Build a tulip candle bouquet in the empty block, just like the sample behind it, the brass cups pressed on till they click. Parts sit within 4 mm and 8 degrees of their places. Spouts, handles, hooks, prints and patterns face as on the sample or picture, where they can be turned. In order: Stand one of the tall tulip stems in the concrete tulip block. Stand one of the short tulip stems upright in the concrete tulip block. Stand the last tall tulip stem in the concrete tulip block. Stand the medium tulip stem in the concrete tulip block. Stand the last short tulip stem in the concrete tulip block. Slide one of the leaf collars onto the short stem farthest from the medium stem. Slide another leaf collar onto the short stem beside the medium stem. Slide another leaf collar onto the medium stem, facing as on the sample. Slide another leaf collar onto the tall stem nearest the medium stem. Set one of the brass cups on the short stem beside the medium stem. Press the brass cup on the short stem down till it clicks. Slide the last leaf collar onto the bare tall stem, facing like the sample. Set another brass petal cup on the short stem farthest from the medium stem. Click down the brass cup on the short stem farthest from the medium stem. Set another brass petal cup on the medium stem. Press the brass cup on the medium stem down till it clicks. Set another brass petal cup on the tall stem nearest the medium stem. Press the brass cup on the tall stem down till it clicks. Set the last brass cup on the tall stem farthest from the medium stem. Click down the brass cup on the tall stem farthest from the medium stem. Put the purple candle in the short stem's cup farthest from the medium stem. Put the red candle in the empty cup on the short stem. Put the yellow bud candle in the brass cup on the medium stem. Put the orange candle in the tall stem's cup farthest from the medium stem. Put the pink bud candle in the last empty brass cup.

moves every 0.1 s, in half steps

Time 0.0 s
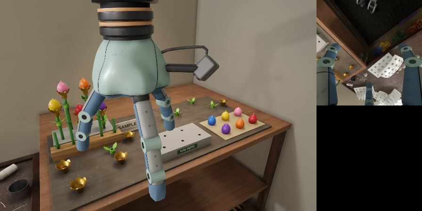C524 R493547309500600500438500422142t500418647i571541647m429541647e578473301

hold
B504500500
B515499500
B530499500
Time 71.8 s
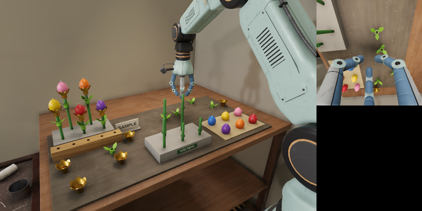C524 R526582452500600500512500599030t500477647i520512647m481511647e550489375

R482570573503522501500
R482572557503514501500
R486570539501508502500
R491556518
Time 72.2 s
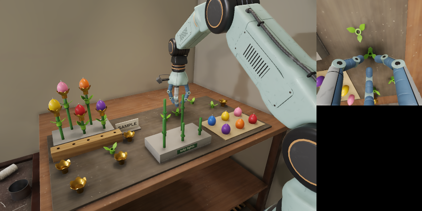C524 R523599466500600500525500597030t500477647i520512647m481511647e547503388

R497540506
R498520501502500499500
R499506498
hold
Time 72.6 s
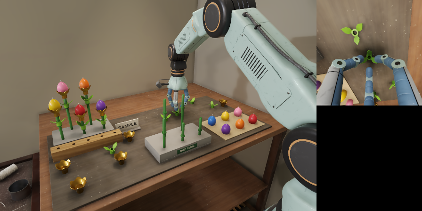C524 R522602466500600500525500597030t500477647i520512647m481511647e546505390

hold
R500514500
R500528500
R500536500
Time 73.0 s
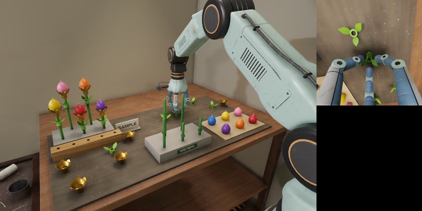C524 R522606466500600500525500597030t500477647i520512647m481511647e546507391

R500534500t500507500i494496500m505497500
R500522500t500511500i491494500
R500510500t500506500i495497500m505497500
Rt500505499i494497499m505497499
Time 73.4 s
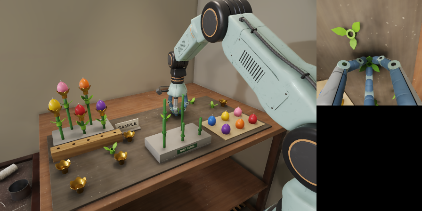C524 R522611466500600500525500597016t500485647i514508647m485509647e546509392

Rt500503499i496498498m504498498
R500500500t500508496i489494494m510494494
Rt500512494i485491491m514492491
Rm514492492
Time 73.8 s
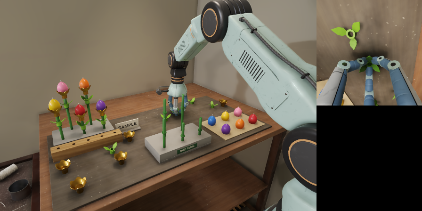C524 R522611466500600500525500597011t500487646i512507646m487507645e546509392

hold
R500496500i485492491
R502478499
R502458495i484491491
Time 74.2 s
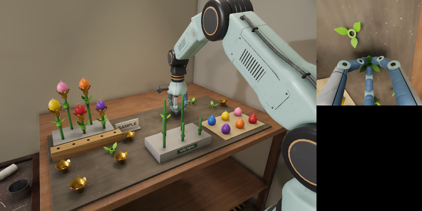C524 R522607466500600501525499597011t500487646i512507646m487507645e546508391

R507440478t500512494m514493492
R511428460i484491490
R515426442500498500500
R519432429
